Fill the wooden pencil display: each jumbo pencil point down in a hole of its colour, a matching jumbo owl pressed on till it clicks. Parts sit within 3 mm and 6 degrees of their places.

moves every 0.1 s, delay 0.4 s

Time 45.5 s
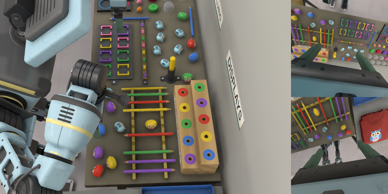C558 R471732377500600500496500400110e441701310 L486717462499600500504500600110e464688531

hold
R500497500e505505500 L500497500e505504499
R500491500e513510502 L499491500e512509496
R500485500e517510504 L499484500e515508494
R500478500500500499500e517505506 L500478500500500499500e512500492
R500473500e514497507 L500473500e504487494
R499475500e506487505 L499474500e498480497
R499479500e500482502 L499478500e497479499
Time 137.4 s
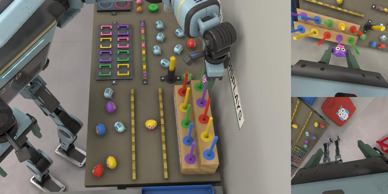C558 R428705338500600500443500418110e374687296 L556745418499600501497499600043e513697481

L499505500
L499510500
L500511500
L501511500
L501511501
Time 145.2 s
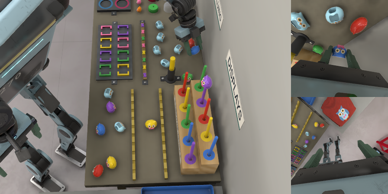C558 R428705338500600500443500418110e374686296 L556786485528591470588489546043e483709545

L493461467517544487500
L491467462518544488500
L490472458518543488500e524497477
L490477455518543488500e525493473
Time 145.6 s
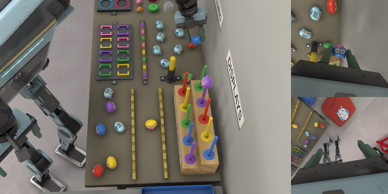C558 R428705338500600500443500418110e374686296 L555764478530592475591464478043e483707545

L489481452519544488500
L488486451519544489500
L488490450519543490500
L489491450519543491500
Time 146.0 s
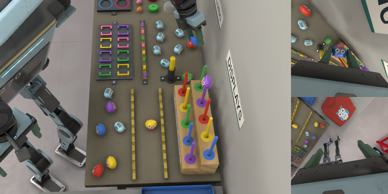C558 R428705338500600500443500418110e374686296 L551749462532593479548465419043e491706537

L489491451519543491500
L488490451519544491500e517488453
L488490450520544492500e514485451
L488491450520543493500e511486448
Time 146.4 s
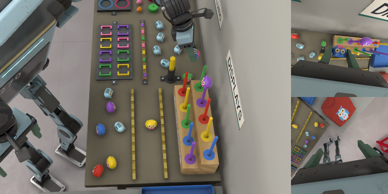C558 R428705338500600500443500418110e374686296 L546742440534593484480490402043e503704521

L488492450521543493500e507487447
L489490450521544493500e503486446
L488490451521544494500e499486447
L491491451521543495500e494485447
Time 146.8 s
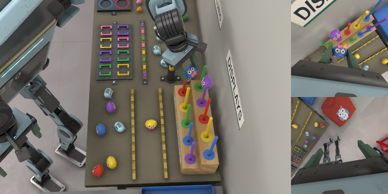C558 R428705338500600500443500418110e374686296 L541737418536592488425521438043e511699500

L497489450521543495500
L505491453520542496500
L515497460520539497500e485492453
L525494467518537497500e484493457
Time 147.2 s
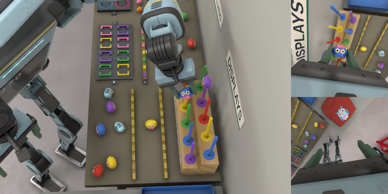C558 R428705338500600500443500418110e374687296 L536734396538592493408538507043e513693476

L531495477517534498500e484498464
L535496486516532498500
L536499492515530498500
L534502496514527498500
